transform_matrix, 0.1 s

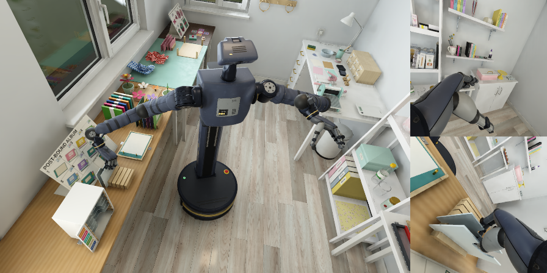R 135 -678 110, 35 -24 -91, 40 91 -8, 0, tips 15 39 124, 24 53 125, 6 54 124, -10 40 65, -21 39 58. L 493 330 550, 78 -23 -58, -41 -89 -20, 96, tips 15 12 123, 21 -106 124, 4 -106 125, -13 -107 122, -28 -104 102. Base. Camera 996 -380 1263, -65 20 -74, 21 97 8
right matrix: -0.846 0.400 0.353 0.135 0.333 0.913 -0.236 -0.678 -0.416 -0.082 -0.906 0.110; gripper: 0.000; thumb: 0.015 0.039 0.124; index: 0.024 0.053 0.125; middle: 0.006 0.054 0.124; ring: -0.010 0.040 0.065; little: -0.021 0.039 0.058
left matrix: 0.469 -0.408 0.784 0.493 -0.392 -0.891 -0.229 0.330 0.792 -0.200 -0.577 0.550; gripper: 0.096; thumb: 0.015 0.012 0.123; index: 0.021 -0.106 0.124; middle: 0.004 -0.106 0.125; ring: -0.013 -0.107 0.122; little: -0.028 -0.104 0.102
base: 0.000 0.000 0.000

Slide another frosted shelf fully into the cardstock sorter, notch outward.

right matrix: -0.845 0.400 0.354 0.135 0.333 0.913 -0.236 -0.678 -0.418 -0.081 -0.905 0.112; gripper: 0.001; thumb: 0.017 0.049 0.121; index: 0.023 0.048 0.124; middle: 0.006 0.050 0.124; ring: -0.010 0.040 0.062; little: -0.020 0.040 0.055
left matrix: 0.468 -0.407 0.784 0.493 -0.392 -0.891 -0.229 0.330 0.792 -0.200 -0.577 0.550
